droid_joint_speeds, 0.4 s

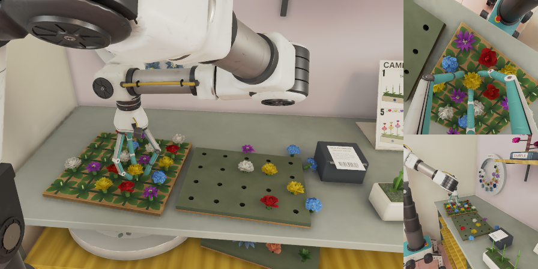R joints 56 38 -91 116 56 -82 -8, 443 -91 51, 0 0 -100, 3 100 0, 37, tips 0 -25 199, 22 13 199, -22 12 199. Torso joints 460. Base. Camera -250 -329 604, 85 7 -52, 9 -100 1

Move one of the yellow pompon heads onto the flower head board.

[-0.01, 0.00, 0.00, -0.01, -0.01, 0.01, 0.00, 0.79, 0.000, 0.000, 0.000, 0.000, 0.000, 0.000, 0.000, 0.000, 0.000, 0.000, 0.000, 0.000, 0.000]
